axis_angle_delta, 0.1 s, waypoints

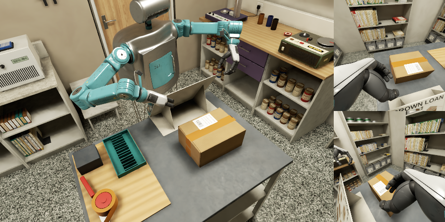R 428 -267 333, -21 67 -71, 97 20 -10, 34, tips 15 22 124, 22 71 125, 4 72 125. L 486 118 330, -35 -49 -80, -94 15 31, 34, tips 15 -23 124, 21 -72 125, 4 -72 125. Base. Camera 976 -769 972, -54 49 -69, 72 69 -7

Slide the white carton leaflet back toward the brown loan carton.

right position: -0.6 -0.1 -0.2; rotation: -0.07 0.83 -0.55 12.9; gripper: 3.4; thumb: 0.0 0.0 0.0; index: 0.0 0.0 0.0; middle: 0.0 0.0 0.0
left position: -1.5 4.0 -0.2; rotation: -0.57 0.67 0.48 9.4; gripper: 3.4; thumb: 0.0 0.0 0.0; index: 0.0 0.0 0.0; middle: 0.0 0.1 0.0
base: 0.0 -0.1 0.0
